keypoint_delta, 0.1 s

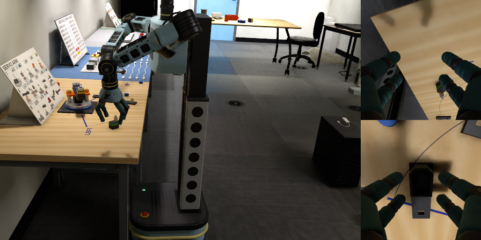R -359 637 1968, 0 100 0, 5 0 -100, 46, tips 18 -31 131, 19 31 131, -19 31 131, -19 -31 131. L -231 538 1333, 4 98 17, -97 0 23, 54, tips 19 35 131, 19 -35 131, -19 -35 131, -19 35 131. Base. Camera 674, 2 37 93, 100 -6 0

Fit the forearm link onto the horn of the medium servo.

R501515500499499500498499500t500500500i500500500m500500500r500500500 L500500500496500501504500499t500499500i500500500m500500500r500500500
